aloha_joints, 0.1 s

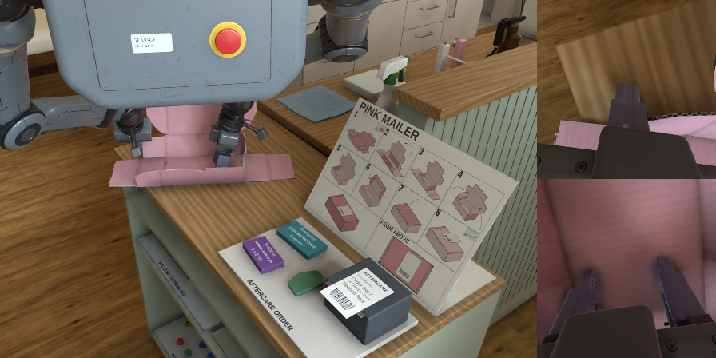R joints 52 19 -90 64 -50 -14 38, 471 -63 18, 2 27 -96, 100 -6 0, 60. L joints 24 19 -46 67 -12 -47 54, 588 156 26, 51 -2 -86, -6 -100 -1, 0. Torso joints 637. Base. Camera -750 -5 801, 82 -13 -56, -15 -99 1
[0.413, 0.323, -0.795, 1.165, -0.212, -0.816, 0.940, 0.00, 0.908, 0.338, -1.572, 1.114, -0.880, -0.236, 0.658, 0.64, 0.637, 0.000, 0.000, 0.000]

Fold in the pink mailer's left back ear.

[0.374, 0.348, -0.795, 1.254, -0.209, -0.856, 0.952, 0.00, 0.898, 0.331, -1.576, 1.097, -0.862, -0.227, 0.645, 0.64, 0.636, 0.000, 0.000, 0.000]
